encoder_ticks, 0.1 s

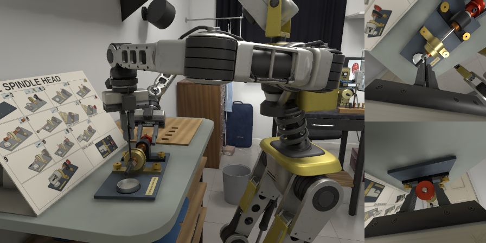R joints 102 50 -129 105 -35 21 109, 452 -99 924, 17 74 -65, -98 21 -2, 43. L joints 97 24 -93 83 -83 91 -14, 495 92 1010, 0 0 -100, -95 -31 0, 4. Torso joints 425. Base. Camera 434 789 1229, -12 -96 -26, -99 13 -2
3204,2612,582,3248,1653,2292,3287,43,3154,2326,989,2991,1100,3081,1893,4,425,0,0,2048

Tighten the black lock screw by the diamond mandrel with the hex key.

3212,2612,579,3250,1652,2294,3291,33,3175,2325,965,2991,1121,3067,2226,0,422,0,0,2048
